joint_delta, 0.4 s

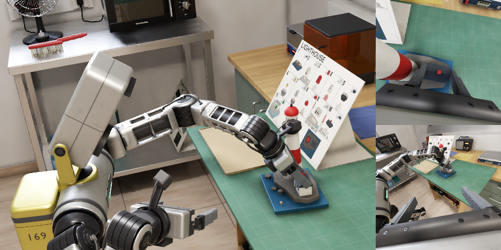R joints 29 75 33 115 -48 89 -15, 304 -285 278, 43 80 -42, 89 -46 5, 110. L joints 100 21 -89 78 -114 79 62, 624 84 77, 59 3 -80, 6 -100 0, 57. Torso joints 223. Base. Camera 334 -1180 927, 0 89 -46, 99 -5 -10

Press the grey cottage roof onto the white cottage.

R501500500500500500500500 L502497503492507504493513 B500500500
